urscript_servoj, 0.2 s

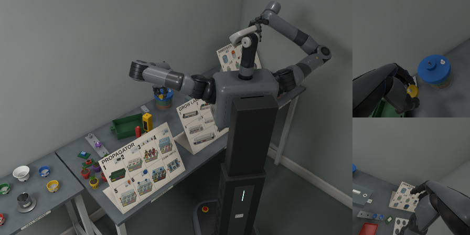R joints 65 78 -28 119 85 -88 40, 551 -209 519, 1 0 -100, 97 26 1, 70, tips 17 -13 122, 29 104 124, 6 44 75, -13 40 66. L joints 78 94 -99 114 -129 58 -84, 501 370 170, 1 -1 -100, -77 -64 0, 28, tips 17 -23 123, 25 -67 125, 6 -67 124, -14 -43 56. Torso joints 801. Base. Camera -1166 468 1366, 77 -9 -64, -13 -99 -1
servoj([1.1427, 1.3627, -0.4953, 2.0717, 1.4757, -1.5362, 0.7011]) # right
rq_move(69) # right
set_thumb([0.017, -0.013, 0.122]) # right
set_index([0.029, 0.104, 0.124]) # right
set_middle([0.006, 0.044, 0.075]) # right
set_ring([-0.013, 0.040, 0.066]) # right
servoj([1.3648, 1.6363, -1.7295, 1.9951, -2.2545, 1.0168, -1.4667]) # left
rq_move(181) # left
set_thumb([0.017, -0.023, 0.123]) # left
set_index([0.025, -0.067, 0.125]) # left
set_middle([0.006, -0.067, 0.124]) # left
set_ring([-0.014, -0.043, 0.056]) # left
set_torso([0.801])
set_base([0.000, 0.000, 0.0000])

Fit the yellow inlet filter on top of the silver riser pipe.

servoj([1.1335, 1.3664, -0.4953, 2.0790, 1.4724, -1.5288, 0.7032]) # right
rq_move(68) # right
set_thumb([0.017, -0.013, 0.121]) # right
set_index([0.029, 0.106, 0.124]) # right
servoj([1.4004, 1.5923, -1.7284, 1.8846, -2.1755, 0.9029, -1.6799]) # left
rq_move(220) # left
set_thumb([0.019, -0.040, 0.119]) # left
set_index([0.024, -0.058, 0.122]) # left
set_middle([0.006, -0.060, 0.122]) # left
set_ring([-0.013, -0.043, 0.056]) # left
set_torso([0.805])
set_base([0.000, 0.000, -0.0001])
